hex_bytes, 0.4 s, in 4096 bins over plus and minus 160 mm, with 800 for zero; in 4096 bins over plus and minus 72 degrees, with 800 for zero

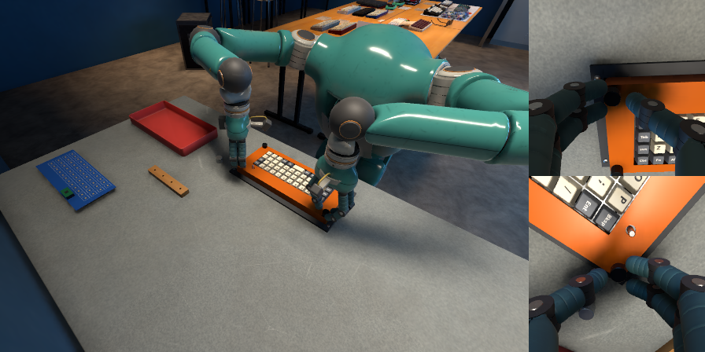R -62 454 539, -1 100 1, 0 1 -100, 16, tips 0 -17 146, 12 16 146, -12 16 146. L 148 455 367, 0 100 0, -71 0 70, 16, tips 0 17 146, 12 -17 147, -12 -16 147. Base. Camera 501, 1 69 72, 100 -1 0

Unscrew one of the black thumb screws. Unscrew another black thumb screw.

81680C8028007FEDA5DFA8008008008008008008008008007E57ED7FB8067FCD97DF080080080080080E801800800800800800800
